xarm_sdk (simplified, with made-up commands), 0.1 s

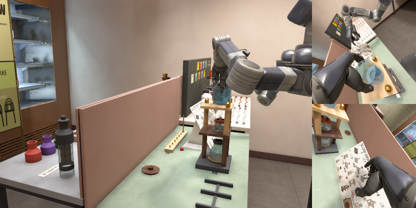R 434 -297 296, 0 0 -100, 76 64 0, 50, tips 15 3 123, 15 93 126, 6 44 75, -10 40 65, -21 40 59. L 386 59 390, 1 0 -100, -8 100 -1, 80, tips 15 1 124, 24 -95 125, 6 -94 125, -10 -43 56, -22 -42 51. Base. Camera 263 1254 559, 35 -91 -21, -93 -36 1
right.set_servo_cartesian([433.8, -296.9, 296.3, 179.8, -0.2, 130.1])
right.set_gripper_position(447)
right.move_thumb(14.7, 3.2, 123.2)
right.move_index(14.8, 93.5, 125.7)
right.move_middle(6.0, 43.7, 74.8)
right.move_ring(-9.6, 40.5, 65.5)
right.move_little(-21.2, 39.6, 59.2)
left.set_servo_cartesian([385.9, 59.1, 390.3, -179.7, 0.8, -175.6])
left.set_gripper_position(711)
left.move_thumb(15.4, 0.8, 124.2)
left.move_index(23.7, -94.7, 125.3)
left.move_middle(6.1, -94.3, 125.2)
left.move_ring(-9.8, -43.0, 55.9)
left.move_little(-21.8, -42.1, 51.1)
base.move(0.0, 0.0, 0.0)

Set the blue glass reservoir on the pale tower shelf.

right.set_servo_cartesian([472.8, -300.1, 301.5, 179.8, -0.2, 129.6])
right.set_gripper_position(319)
right.move_thumb(15.7, 15.2, 107.2)
right.move_index(14.8, 82.5, 114.7)
right.move_middle(6.1, 43.8, 74.7)
right.move_ring(-9.6, 40.4, 65.6)
right.move_little(-21.0, 39.6, 59.3)
left.set_servo_cartesian([386.9, 60.7, 409.9, -179.7, 0.8, -175.6])
left.set_gripper_position(759)
left.move_thumb(15.4, 3.8, 124.2)
left.move_index(23.7, -98.7, 125.3)
left.move_middle(6.1, -98.3, 125.2)
left.move_ring(-9.9, -43.3, 55.7)
left.move_little(-21.1, -41.4, 51.9)
